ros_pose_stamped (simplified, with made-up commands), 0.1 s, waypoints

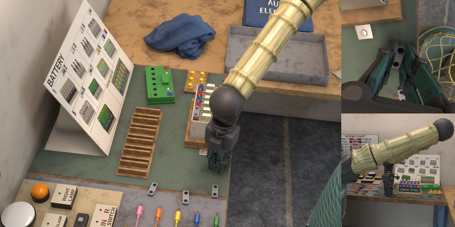R 508 -150 22, 0 0 -100, -100 -4 0, 16. Camera 124 715 1133, 38 -60 -70, -83 -55 2
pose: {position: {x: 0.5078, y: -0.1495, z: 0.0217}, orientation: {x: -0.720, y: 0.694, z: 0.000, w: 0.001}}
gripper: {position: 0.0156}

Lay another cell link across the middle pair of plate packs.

pose: {position: {x: 0.5113, y: -0.1524, z: 0.0526}, orientation: {x: -0.719, y: 0.695, z: 0.000, w: 0.001}}
gripper: {position: 0.0000}
